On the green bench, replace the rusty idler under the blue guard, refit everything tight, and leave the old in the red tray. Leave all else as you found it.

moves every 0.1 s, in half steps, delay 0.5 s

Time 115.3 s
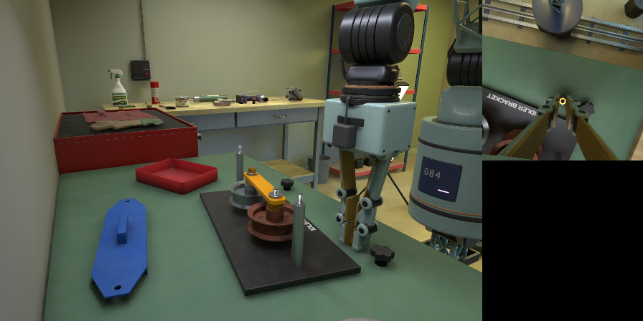C516 R552574381500600500551500414015e593386420

R500470500500506500503
R497454501500522500500
R491440505500542500500
R485428511500562500500
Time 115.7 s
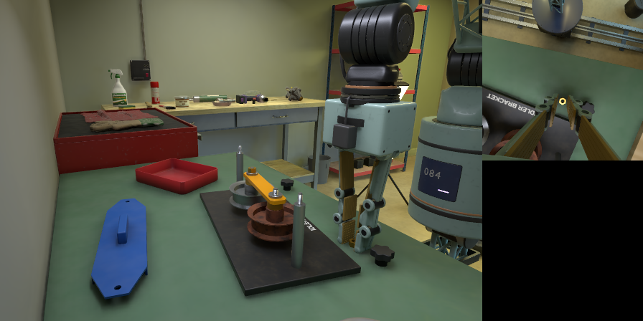C516 R552574381500600500551500414025e593386420

R475424518500576500500
R465428529501580498500
R453438537501580498500
R442448541501580498500
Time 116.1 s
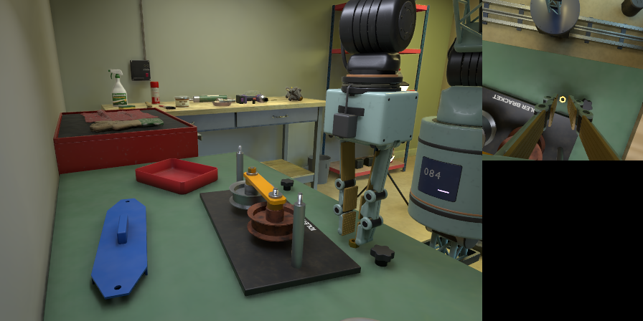C516 R552568381500600500545500411028e596382422

R436458545503580499500
R434470551503580499500
R429478551502580501500
R431484552502580501500
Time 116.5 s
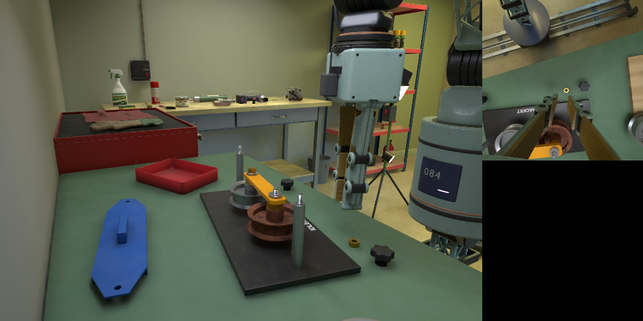C516 R547553385499600499496499400028e600373431

R429488551502580501500
R429496553502580501500
R429498553501580503500
R432504550503580503500
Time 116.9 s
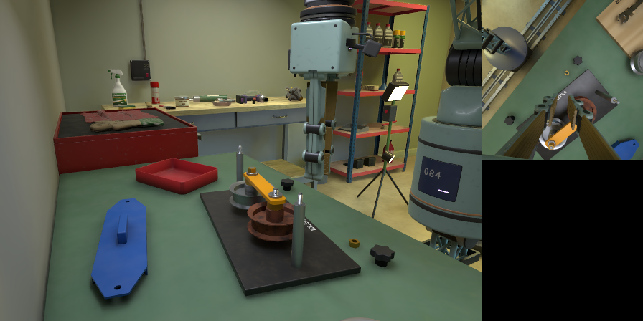C516 R536544393500600499448500415028e597371440

R443510544503572503500
R457520530501556503500
R475528518501538503500
R489532506
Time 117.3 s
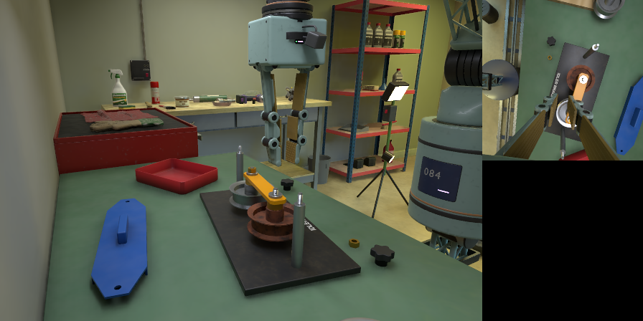C516 R522541403501600499409501458028e590372447

R498528499501504503500
R502520501
R502512501501500503472
hold
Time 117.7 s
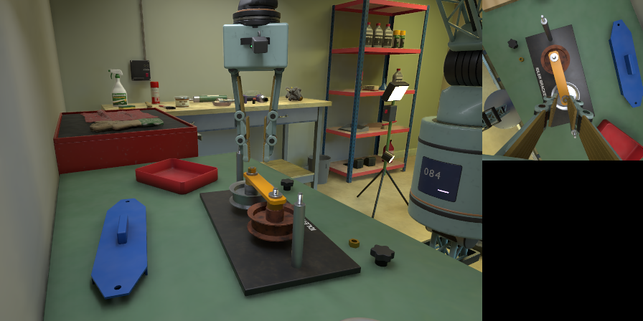C516 R508543414501600499401501516028e583376452

hold
hold
hold
hold
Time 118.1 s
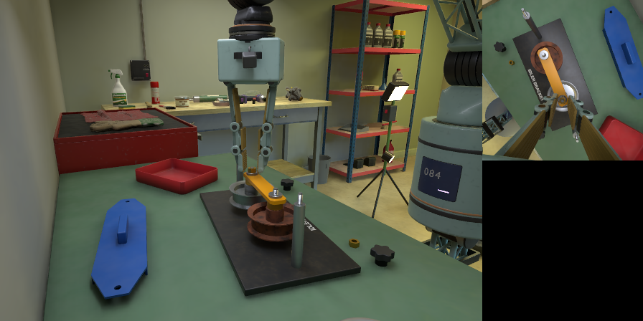C516 R506549415501600500403501524028e580379451

hold
hold
R500500500500464500500
R500498500500430500500
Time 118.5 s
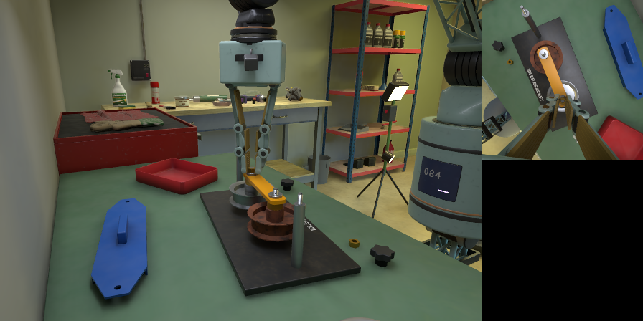C516 R507549415500600500403500524015e580379451

R500498500500416500500
R500498500500416500500
R500498500500416500500
R500498500500414500500
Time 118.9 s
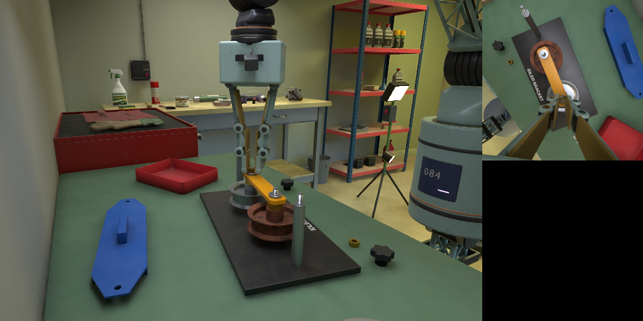C516 R507549415500600500403500524015e580379451

R500498500500414500500
R500498500500416500500
R500498500500416500500
R500498500500416500500
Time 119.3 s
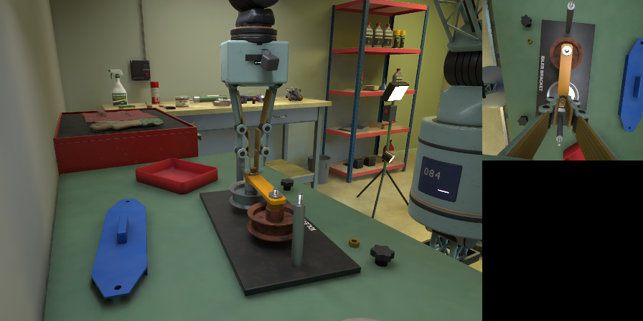C516 R506549415500600500403500477015e580379451

R500498500500416500500
R500498500500416500500
R500498500500416500500
R502498501500414500500
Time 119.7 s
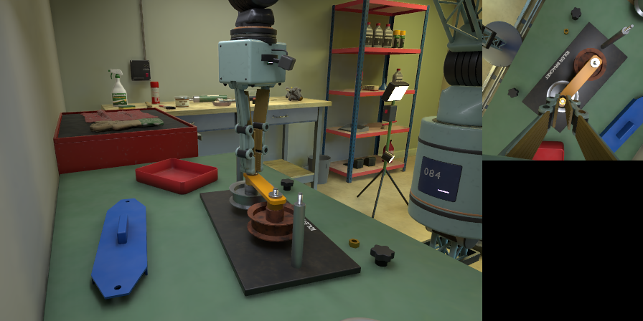C516 R506549415500600500434500425015e580379451

R502498501500416500500
R502498501500416500500
R502498501500416500500
R502498501500416500500
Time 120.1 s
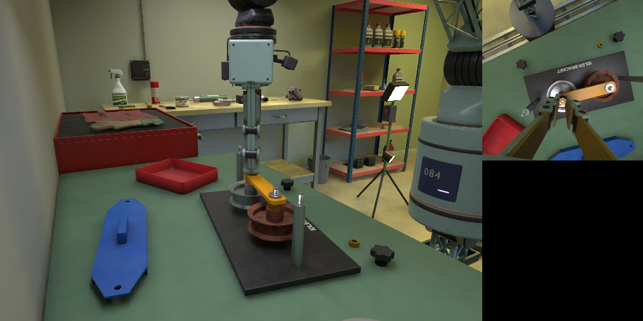C516 R506549415500600500489500401015e580379451

R502498501500416500500
R502498501500414500500
R500498500500414500500
R499498502500416500500
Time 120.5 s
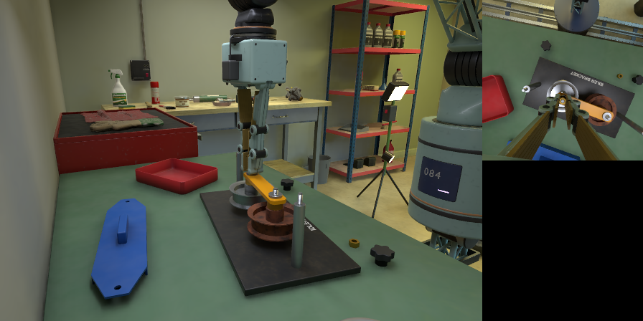C516 R506549415500600500556500417015e580379451

R499498502500416500500
R499498502500416500500
R500498500500416500500
R500498500500416500500
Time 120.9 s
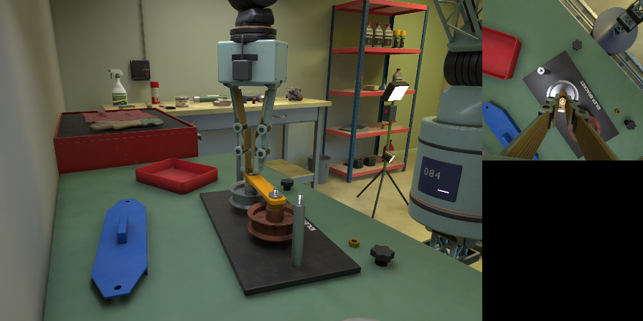C516 R506549415500600500594500465015e580379451

R499498502500416500500
R499498502500416500500
R499498502502416501500
R500498500500416500500
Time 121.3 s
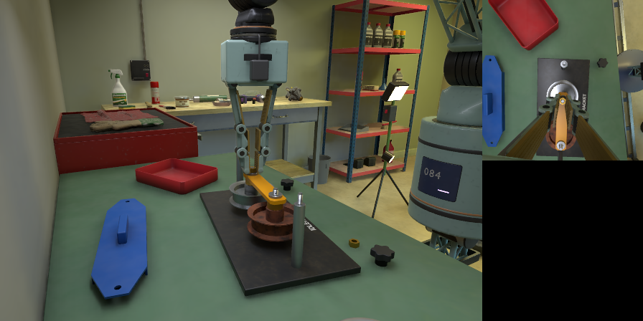C516 R506549415500600500598500518015e580379451

R500498500500416500500
R499498502500414500500
R499498502500414500500
R500498500500426500500
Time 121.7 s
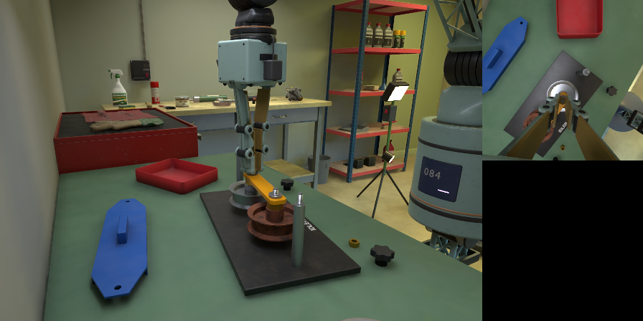C516 R507549415500600500564500576015e580379451

R500498500500458500500
hold
hold
R500500500500500500500
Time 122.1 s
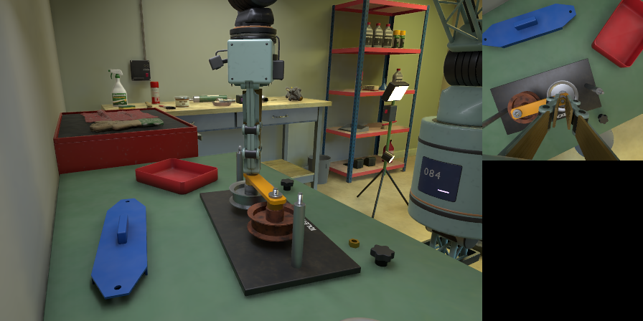C516 R507549415500600500508500600015e580379451

hold
R500500500500500500511
hold
hold
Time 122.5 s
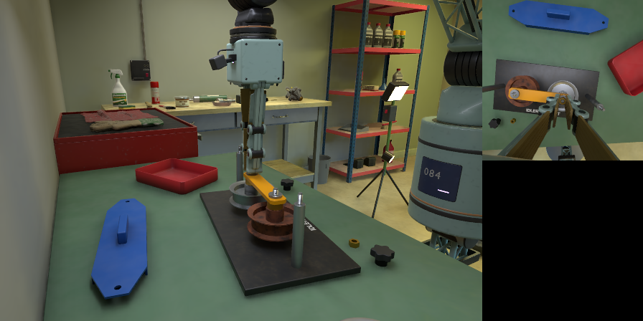C516 R507549415500600500474500596015e580379451

hold
R500500500500510500500
R500500500500540500500
R500500500500570500500
R500500500500584500500
R500500500500586500500
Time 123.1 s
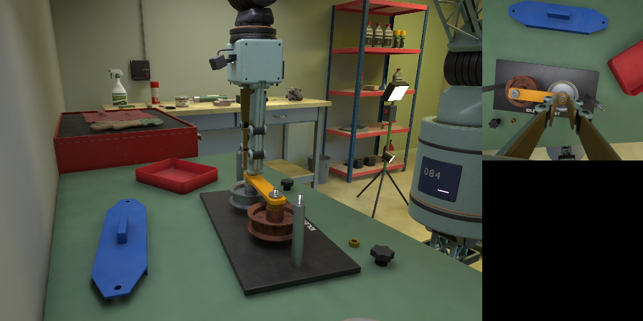C516 R507549415500600500474500596026e580379451

R500500500500586500500
R500500500502586501500
R500500500502584501500
R500500500500584500500
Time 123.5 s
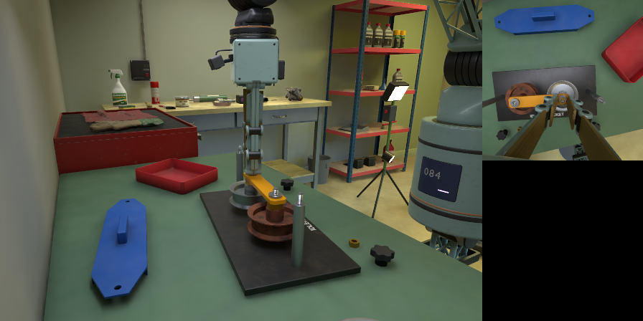C516 R507549415500600500492500600026e580379451

R500500500500584500500
R500498500500586500500
R500500500500586500500
R500500500500584500500
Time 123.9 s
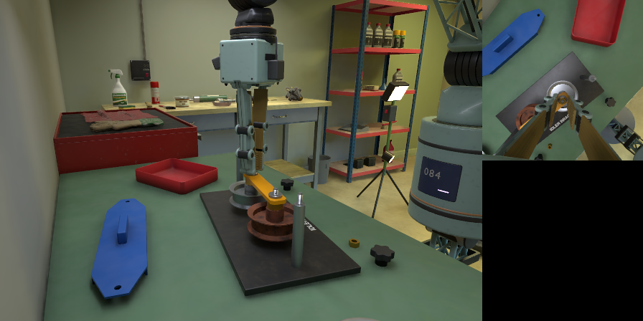C516 R506549415500600500559500581026e580379451

R500500500500584500500
R500500500500584500500
R500500500500586500500
R500500500500584500500
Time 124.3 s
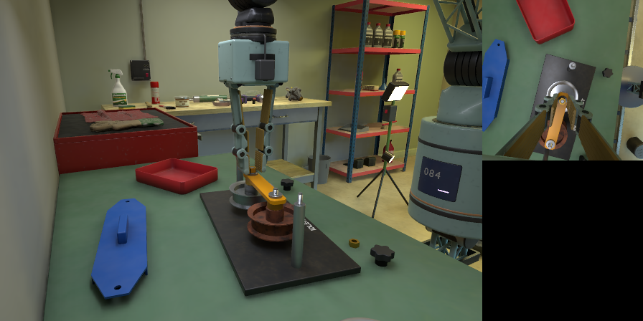C516 R506549415500600500592500539026e580379451

R500500500500584500500
R500500500500586500500
R500500500500586500500
R500500500500584500500
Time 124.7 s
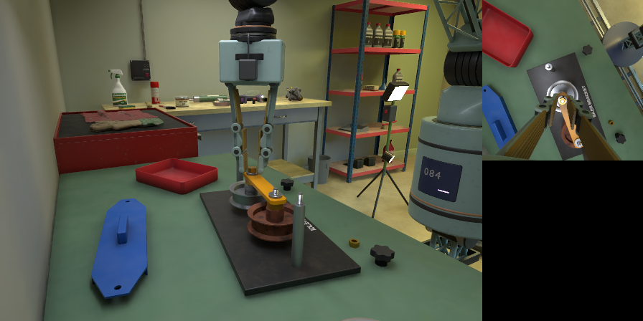C516 R507549415500600500596500471026e580379451

R500500500500584500500
R500500500500584500500
R500500500500584500500
R500500500500584500500
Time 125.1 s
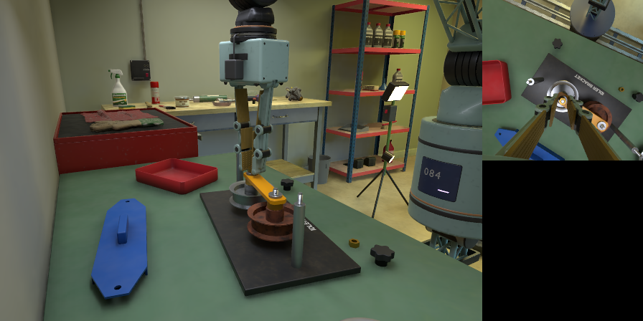C516 R506549415500600500561500421026e580379451

R500500500500584500500
R500500500500586500500
R500500500500586500500
R500500500500584500500
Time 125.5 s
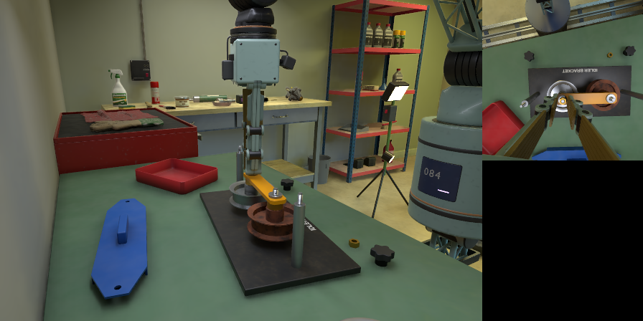C516 R506549415500600500504500400026e580379451

R500500500500584500500
R500500500500584500500
R500500500500586500500
R500500500500586500500
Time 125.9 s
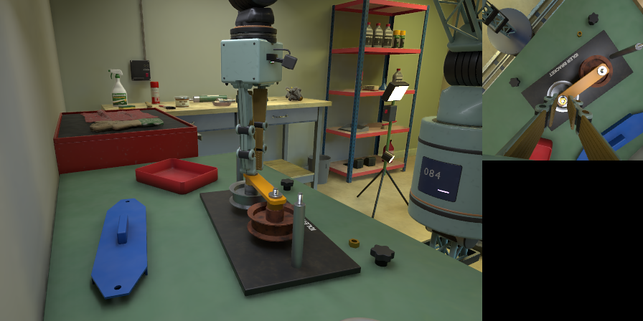C516 R507549415500600500445500416026e580379451

R500498500500584500500
R500500500500568500500
R500502500500536500500
hold
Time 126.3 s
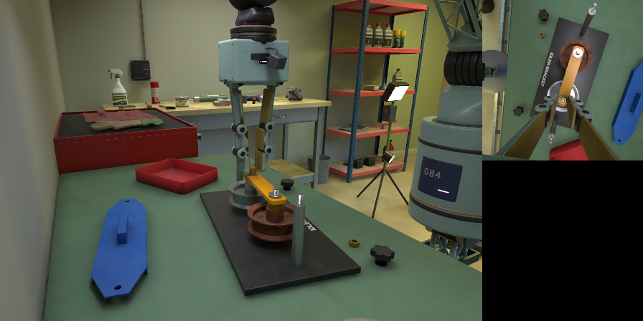C516 R507549415500600500410500457026e580379451

R500500500500500500500
R500498500500500500474
hold
hold
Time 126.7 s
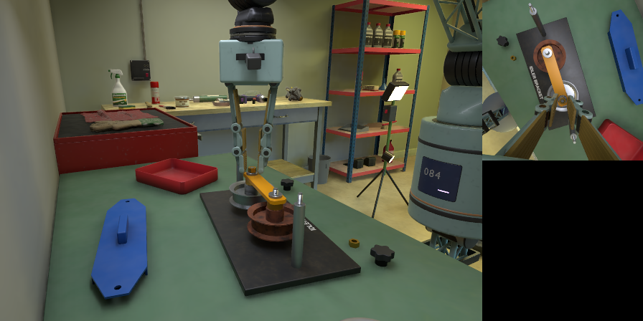C516 R506549415500600500401500516026e580379451

hold
hold
hold
hold
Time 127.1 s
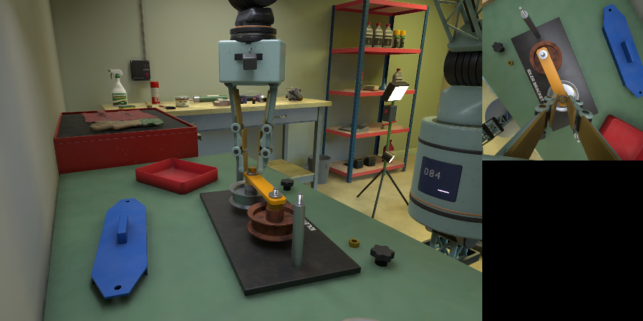C516 R507549415500600500403500526026e580379451

hold
R500500500500484500500
R500500500500452500500
R500500500500426500500
